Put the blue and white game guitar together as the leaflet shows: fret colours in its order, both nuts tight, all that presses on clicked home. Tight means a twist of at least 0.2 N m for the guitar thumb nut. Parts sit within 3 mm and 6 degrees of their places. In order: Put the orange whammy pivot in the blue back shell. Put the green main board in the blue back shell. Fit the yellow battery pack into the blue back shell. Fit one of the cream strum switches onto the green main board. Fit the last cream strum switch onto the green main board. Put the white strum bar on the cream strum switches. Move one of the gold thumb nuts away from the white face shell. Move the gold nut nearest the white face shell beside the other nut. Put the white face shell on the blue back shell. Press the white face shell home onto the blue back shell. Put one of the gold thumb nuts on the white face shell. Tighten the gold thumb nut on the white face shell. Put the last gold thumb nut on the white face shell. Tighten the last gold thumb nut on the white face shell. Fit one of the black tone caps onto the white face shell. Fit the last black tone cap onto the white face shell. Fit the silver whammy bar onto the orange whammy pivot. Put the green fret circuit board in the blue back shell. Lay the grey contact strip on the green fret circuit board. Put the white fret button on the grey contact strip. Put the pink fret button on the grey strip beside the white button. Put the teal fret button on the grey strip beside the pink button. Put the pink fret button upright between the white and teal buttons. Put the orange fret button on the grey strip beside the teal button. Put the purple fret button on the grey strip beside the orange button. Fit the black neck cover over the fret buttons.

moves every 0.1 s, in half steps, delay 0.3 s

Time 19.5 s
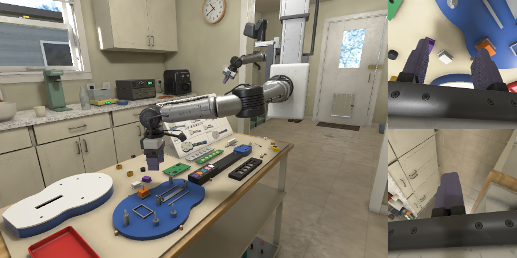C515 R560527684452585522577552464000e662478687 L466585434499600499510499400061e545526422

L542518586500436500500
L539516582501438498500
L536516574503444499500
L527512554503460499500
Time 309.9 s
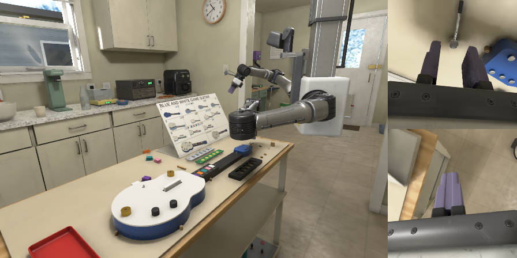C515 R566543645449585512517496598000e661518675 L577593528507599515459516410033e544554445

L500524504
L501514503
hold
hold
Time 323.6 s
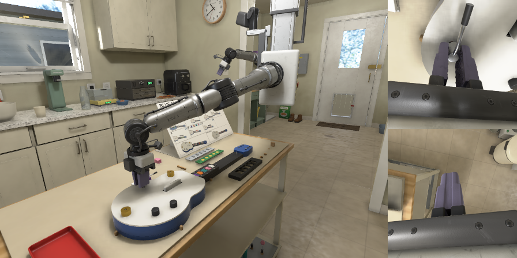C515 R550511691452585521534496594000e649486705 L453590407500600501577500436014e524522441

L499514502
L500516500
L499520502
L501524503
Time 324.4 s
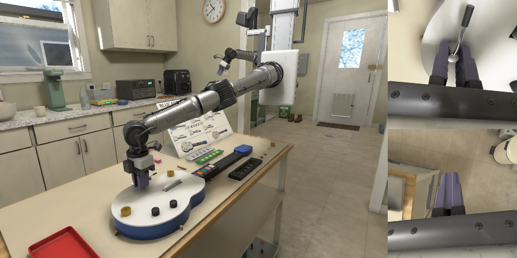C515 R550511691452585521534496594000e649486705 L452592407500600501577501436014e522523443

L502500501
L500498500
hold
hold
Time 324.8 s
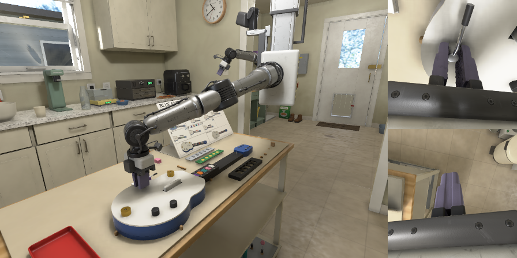C515 R550511691452585521534496594000e649486705 L453592407500600501577500436014e523523442

L500500500500500500532
hold
hold
hold
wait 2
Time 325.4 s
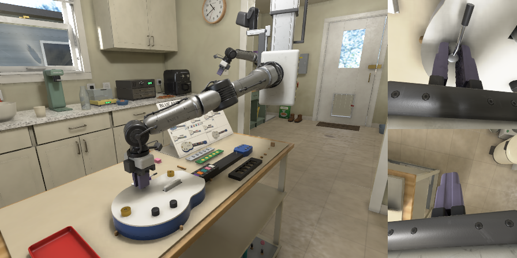C515 R550511691452585521534496594000e649486705 L453592407500600501577500436018e523523442

hold
hold
L500498500
L500490500
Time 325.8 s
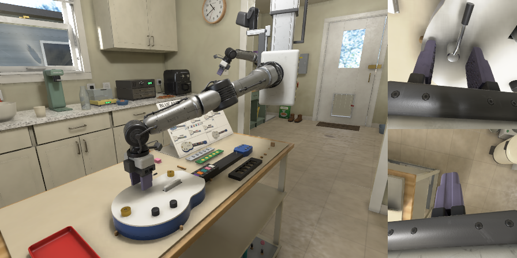C515 R550511691452585521534496594000e649486705 L453592407500600501577500436046e523523442

L500476500
L502450505500502500500
L505434516500504500500
L514442543500506500500
L523462574501508498500
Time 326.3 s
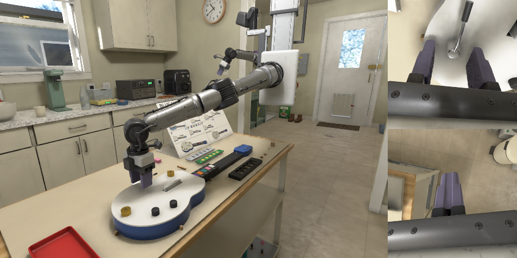C515 R550511691452585521534496594000e649486705 L453588408500600500576500436046e525519439

L529488593501510498500
L530510600500510500500
L531520603500508500500
L532522601503508499500
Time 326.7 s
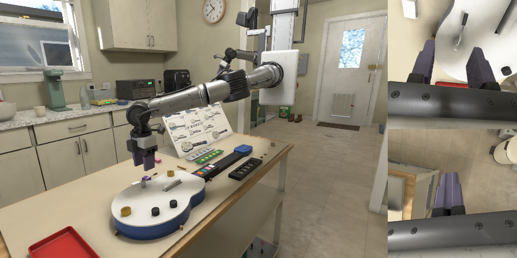C515 R550511691452585521534496594000e649486705 L457577422500600500572500431046e536513430

L532522601503510499500
L530522600501510498500
L529524602501510498500
L529524602502510501500
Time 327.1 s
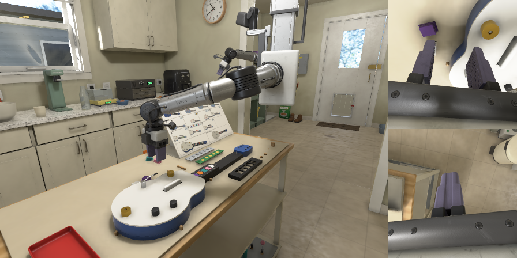C515 R550511691452585521534496594000e649486705 L463580441500600500568500427046e540511428

L529522598502508501500
L529518589501508498500
L519514568501506498500
L512510542500504500500
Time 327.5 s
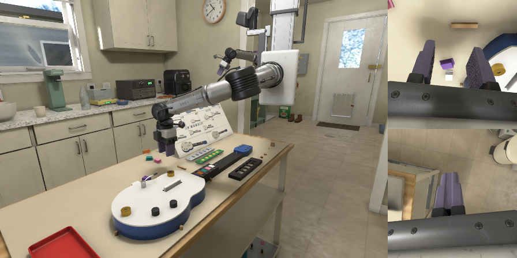C515 R550511691452585521534496594000e649486705 L471586466500600500562500422046e538513429

L506504519
hold
L500500500
hold
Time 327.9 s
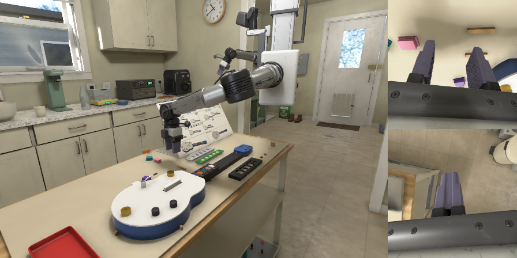C515 R550511691452585521534496594000e649486705 L474588476500600500559500419046e536514431

hold
B499501507
B498501519
B497501533
B496501547
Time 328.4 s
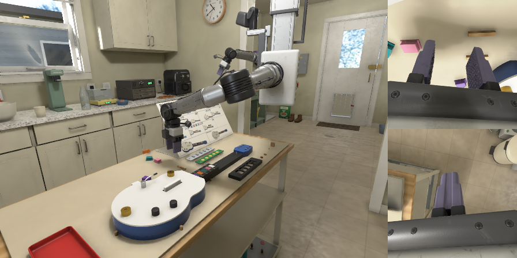C515 R550511691452585521533496594000e648486705 L474588476500600500560500420046e536514430

B496501557
B495502565
B494502570
B494503573
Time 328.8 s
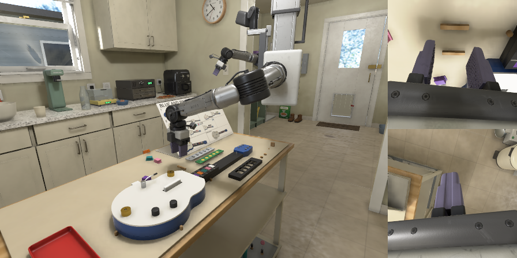C515 R534511679450585514520496598000e630486706 L488588455500600500570500428046e555514419

B495504572
B495503567
B496502559
B497502549
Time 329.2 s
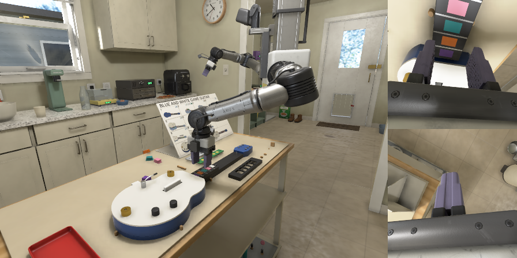C515 R511511655448585503498496600000e599486702 L515588426500600500584500445046e589514405

B498502537
B499502524
B500501510
hold
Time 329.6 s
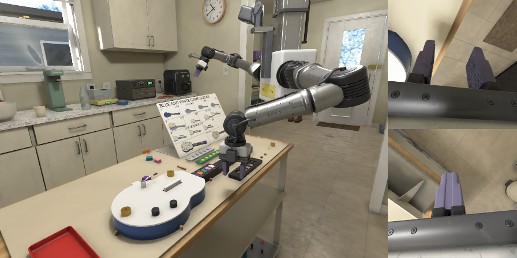C515 R499511635448585495483496598000e578486696 L537588410500600500591500459046e614514401

hold
hold
hold
L495500524500502500500
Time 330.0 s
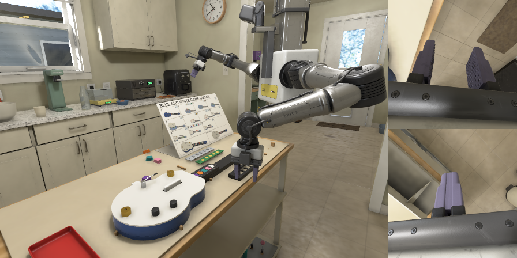C515 R497511633448585494481496598000e576486695 L540588409500600500592500460046e616514400

L487502552500506500500
L481502578500508500500
L477502594500508500500
L476502600500510500500
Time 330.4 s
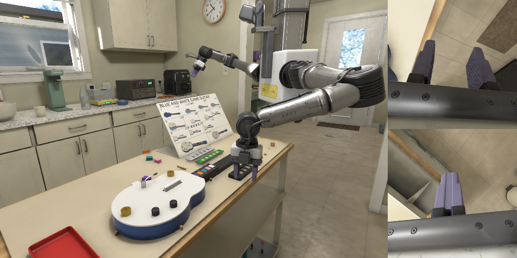C515 R497511632448585494481496598000e576486695 L539588414500600500591500458046e614515400

L475502602500512500500
L475502602500510500500
L475502602500510500500
L475502602502510501500e430522523
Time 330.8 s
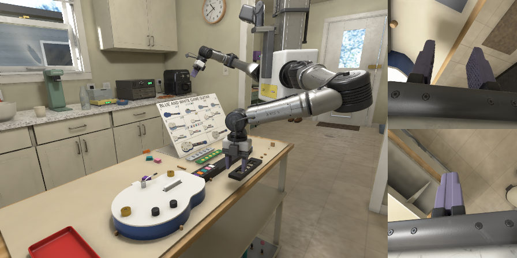C515 R497511632448585494481496598000e576486695 L534589435500600500588500452046e605520402

L475504602502510501500e426520527
L474502601500512500500
L475502602501512498500
L475502602500510500500
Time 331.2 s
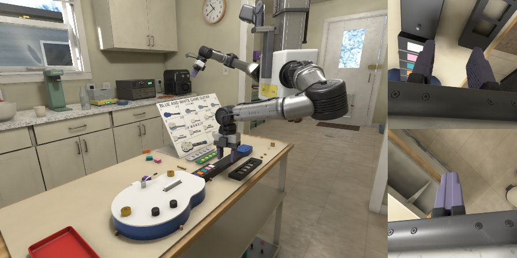C515 R497511632448585494481496598000e576486695 L528589457500600500584500446046e590525407

L476504600500510500500
L478502596500510500500
L478502588502508501500e434514552
L483502565502506501500
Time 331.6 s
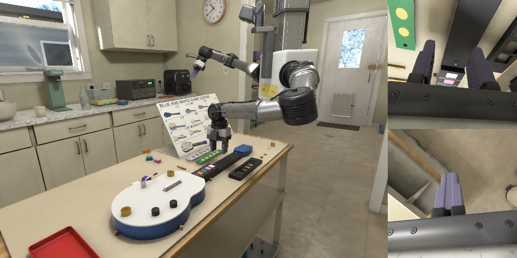C515 R497511632448585494481496598000e576486695 L523590480500600499579500439046e573532417

L489500539500504500500
L498500517
L500500504
hold
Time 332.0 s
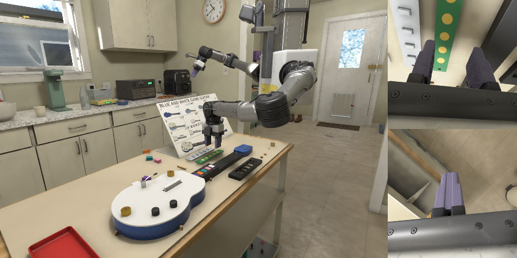C515 R497511633448585494481496598000e576486695 L519590494500600500576500435046e562534426

hold
L496512496
L493524492
L490538488
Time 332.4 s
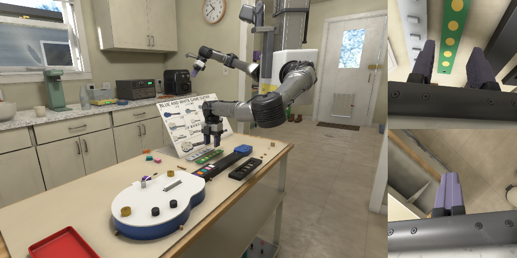C515 R497511632448585494481496598000e576486695 L519590495500600500576500435046e562534426

L488548487
L491546491
L496536496
L500524500
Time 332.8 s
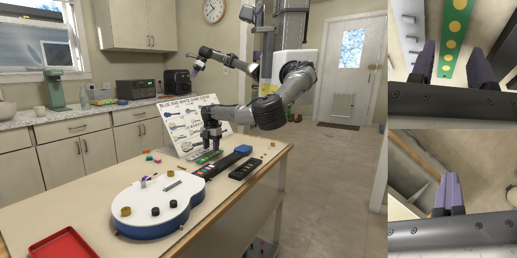C515 R497511632448585494481496598000e576486695 L517598493500600500576500435046e563538427

L500514500
hold
hold
hold
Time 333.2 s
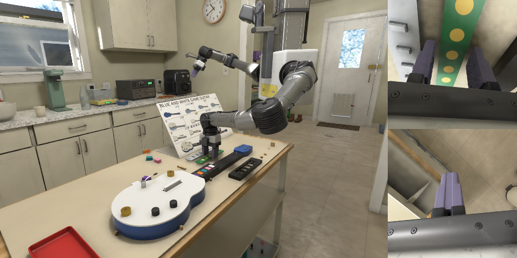C515 R497511633448585494481496598000e576486695 L517604492500600500576500435046e563540427

L500500500502500501496
hold
hold
L500500500500500500496
hold
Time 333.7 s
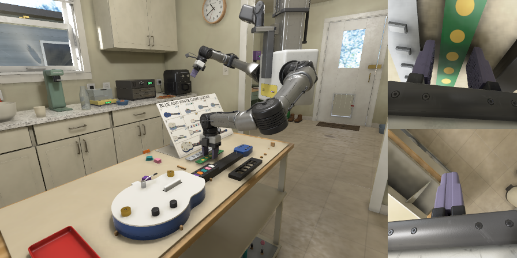C515 R497511632448585494481496598000e576486695 L517604492500600500576501435042e563540427

L500500500500500500496
hold
L500500500500500500496
hold
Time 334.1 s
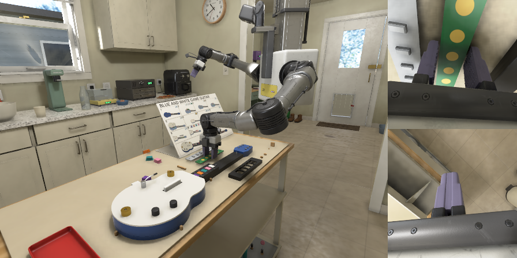C515 R497511633448585494481496598000e576486695 L517604492500600500576501435034e563540427

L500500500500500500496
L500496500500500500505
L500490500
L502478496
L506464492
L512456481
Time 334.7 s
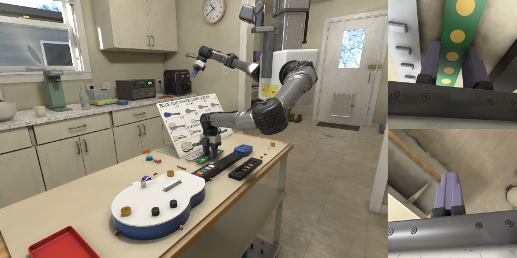C515 R497511633448585494481496598000e576486695 L517603492500600501576501435033e563540427

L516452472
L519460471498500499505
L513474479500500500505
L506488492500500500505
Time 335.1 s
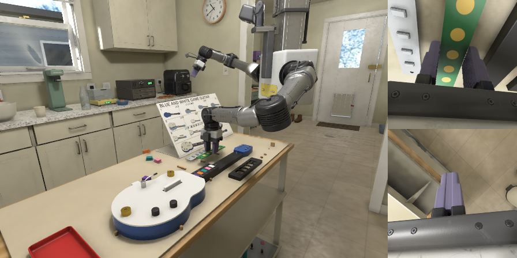C515 R497511632448585494481496598000e576486695 L520593488499600500576501435028e566536423

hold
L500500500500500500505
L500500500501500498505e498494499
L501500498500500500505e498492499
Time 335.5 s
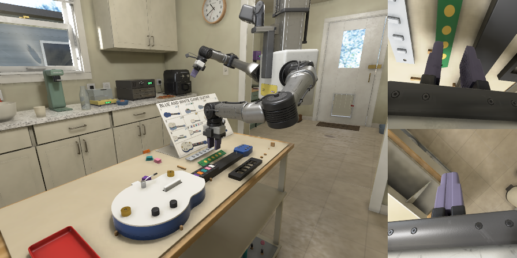C515 R497511633448585494481496598000e576486695 L521590486499600500576501435023e569533420

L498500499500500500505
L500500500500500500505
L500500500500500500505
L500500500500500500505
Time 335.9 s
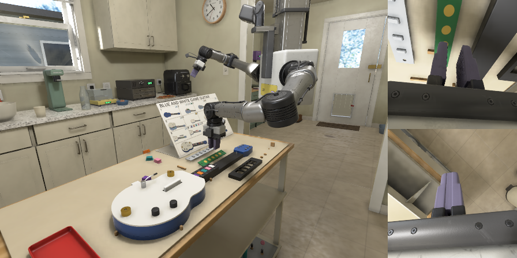C515 R497511632448585494481496598000e576486695 L521590486500600500576500435012e568532420

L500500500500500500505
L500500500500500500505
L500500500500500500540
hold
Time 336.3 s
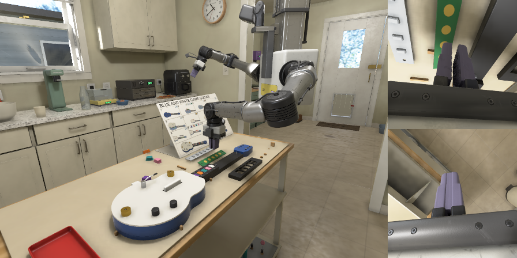C515 R497511632448585494481496598000e576486695 L521590486500600500576500435003e568532420

hold
hold
hold
hold
hold
